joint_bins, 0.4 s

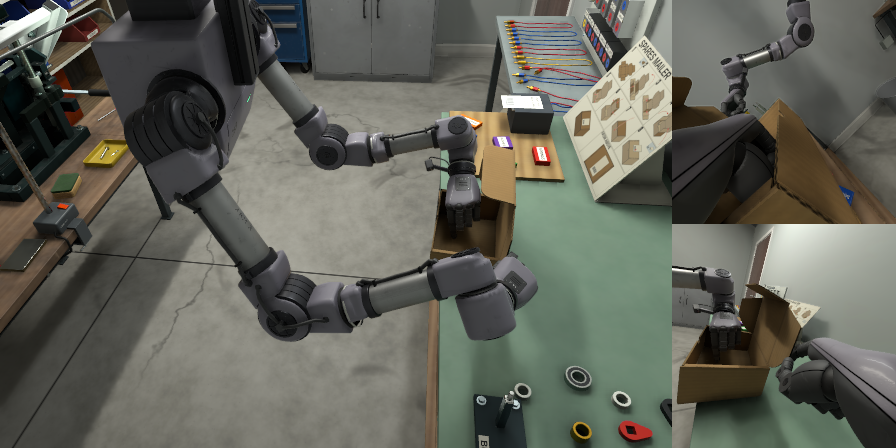R joints 25 17 91 68 -82 -31, 579 -201 936, -1 47 -88, 68 65 34, 0, tips 33 78 94, 26 110 121, 5 40 64, -11 38 59, -27 37 54. L joints 28 -8 77 52 -97 -87, 539 27 856, 10 -37 -92, 16 92 -35, 0, tips 21 -44 80, 20 -48 125, 5 -44 74, -11 -40 66, -27 -38 60. Torso joints 464. Base. Camera 367 -829 1660, -10 73 -67, 99 9 -5

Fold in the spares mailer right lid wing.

102 124 170 118 133 123 0 128 128 128 128 128 128 128 128 128 128 128 128 128 128 128 128 128 128 128 128 128 0 128 128 128 128 127 129 128 128 128 128 128 128 128 128 128 128 128 128 128
